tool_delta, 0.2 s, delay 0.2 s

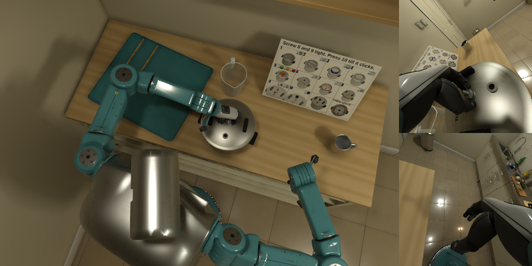R 303 1157 133, -16 95 25, 53 30 -80, 66, tips 15 7 124, 21 88 125, 4 88 125. L 59 1206 430, -1 100 0, -100 -1 -10, 31, tips 15 -24 124, 24 -69 125, 6 -72 125. Base. Camera 1395, -5 95 30, 100 5 0

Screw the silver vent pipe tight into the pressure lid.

R500500500500500500499t499499500i500500500m500500500 L499497499500501410499t500500500i500499500m500501500 B500500500
